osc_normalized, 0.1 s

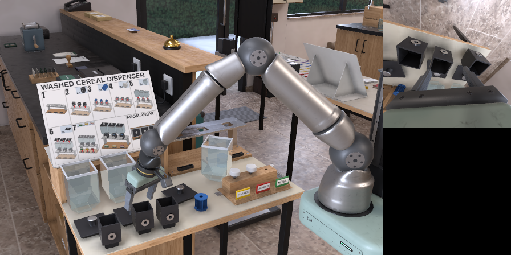R 553 -322 124, 13 -28 -95, 94 35 3, 79. Base. Camera 922 714 809, -43 -82 -38, -88 47 0

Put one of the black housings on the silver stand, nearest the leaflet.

[-0.008, -0.007, -0.008, -0.011, -0.009, 0.111, -0.44, 0.000, 0.000, 0.000]
